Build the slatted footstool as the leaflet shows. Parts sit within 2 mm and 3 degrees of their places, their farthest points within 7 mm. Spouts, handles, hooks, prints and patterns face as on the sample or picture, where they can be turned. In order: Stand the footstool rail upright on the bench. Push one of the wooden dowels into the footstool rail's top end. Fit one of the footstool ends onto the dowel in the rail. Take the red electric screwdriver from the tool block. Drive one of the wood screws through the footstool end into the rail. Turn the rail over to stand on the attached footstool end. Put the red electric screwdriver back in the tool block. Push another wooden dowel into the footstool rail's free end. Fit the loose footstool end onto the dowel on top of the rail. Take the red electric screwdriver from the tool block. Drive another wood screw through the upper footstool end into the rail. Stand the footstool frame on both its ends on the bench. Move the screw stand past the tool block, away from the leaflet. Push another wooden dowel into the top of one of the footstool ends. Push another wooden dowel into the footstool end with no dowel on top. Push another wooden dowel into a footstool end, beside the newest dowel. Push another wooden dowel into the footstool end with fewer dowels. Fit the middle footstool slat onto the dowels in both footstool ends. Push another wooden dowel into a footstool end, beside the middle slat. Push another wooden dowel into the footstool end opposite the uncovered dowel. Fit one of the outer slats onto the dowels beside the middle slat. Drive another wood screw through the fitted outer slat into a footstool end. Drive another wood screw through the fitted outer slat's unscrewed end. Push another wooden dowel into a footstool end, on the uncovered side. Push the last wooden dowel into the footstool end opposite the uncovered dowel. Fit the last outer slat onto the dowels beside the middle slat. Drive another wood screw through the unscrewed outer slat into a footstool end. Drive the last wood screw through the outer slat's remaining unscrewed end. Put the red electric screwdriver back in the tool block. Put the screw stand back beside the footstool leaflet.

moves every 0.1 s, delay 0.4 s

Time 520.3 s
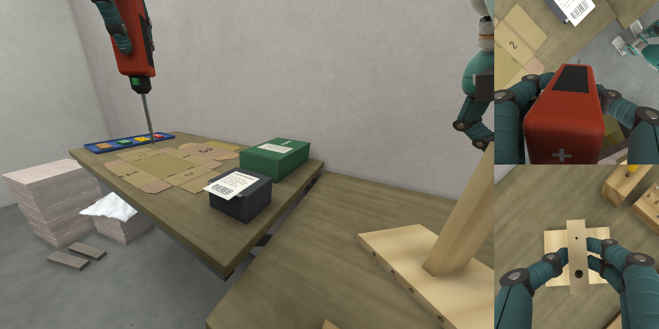C522 R588517305549587509518500402012t500487645i512515646m488515647e539513244 L457483327503600504516504401034t500523643i512471647m488471647e388438297 E536522

Rt500499500i500501500m500501500
Rt500498500i500502500m500502500
R500502499t500497500i500503500m500503500
Rt500497500i500504500m500504500
R500499499t500487500i500511500m500511500
R500497500i500509500m500509500
R500492500t500491500
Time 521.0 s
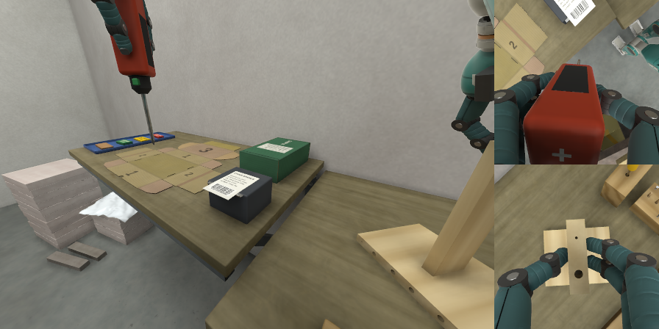C522 R588518305549587509518500402016t500484645i512517647m488517647e539513244 L457483327503600504516504401034t500523643i512471647m488471647e388438298 E536522

R501487500
R500482500e498488507
R500479500e493485509
R500479500e492485509
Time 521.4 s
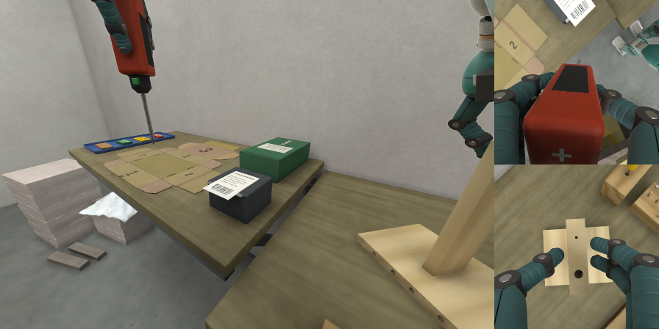C522 R587517305549587509518500402033t500474645i512525647m488525647e539513244 L457482327503600504516504401034t500523643i512471647m488471647e388438297 E536522

R500482500e494487507
R500490500e497492504
hold
hold
